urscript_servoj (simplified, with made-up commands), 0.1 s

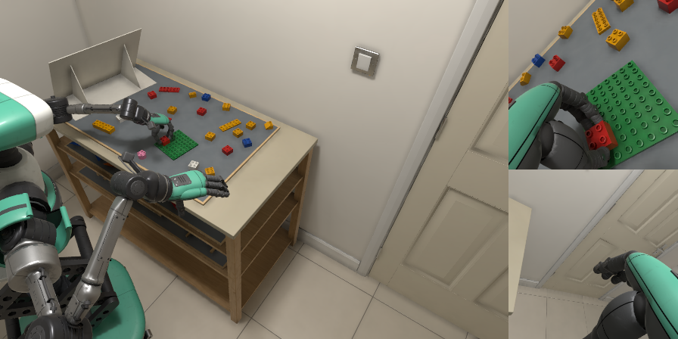R joints 136 92 -83 122 -96 79 -149, 469 -356 330, 27 0 -96, 96 1 27, 96, tips 15 -12 123, 21 106 124, 4 106 125, -13 107 122, -28 104 102. L joints 58 52 -47 116 35 -89 62, 553 221 45, 0 0 -100, -96 -26 0, 26, tips 15 -26 124, 24 -67 125, 6 -67 125, -10 -43 56, -22 -41 51. Torso joints 174. Base. Camera 267 -927 1071, 36 58 -73, 86 -51 2
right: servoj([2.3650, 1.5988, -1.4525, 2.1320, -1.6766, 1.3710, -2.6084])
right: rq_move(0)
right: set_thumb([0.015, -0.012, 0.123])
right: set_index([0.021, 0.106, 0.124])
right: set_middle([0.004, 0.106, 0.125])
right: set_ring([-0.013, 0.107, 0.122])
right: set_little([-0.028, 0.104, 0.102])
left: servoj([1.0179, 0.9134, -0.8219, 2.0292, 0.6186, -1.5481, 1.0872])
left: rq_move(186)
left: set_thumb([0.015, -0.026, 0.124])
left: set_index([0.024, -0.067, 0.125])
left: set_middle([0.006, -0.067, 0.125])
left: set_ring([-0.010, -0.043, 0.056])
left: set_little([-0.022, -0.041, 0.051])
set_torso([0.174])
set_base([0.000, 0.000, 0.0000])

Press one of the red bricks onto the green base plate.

left: servoj([1.0084, 0.9129, -0.8261, 2.0256, 0.6097, -1.5376, 1.0901])
left: rq_move(225)
left: set_thumb([0.017, -0.051, 0.116])
left: set_index([0.022, -0.054, 0.122])
left: set_middle([0.005, -0.054, 0.121])
left: set_ring([-0.010, -0.044, 0.055])
left: set_little([-0.021, -0.040, 0.052])
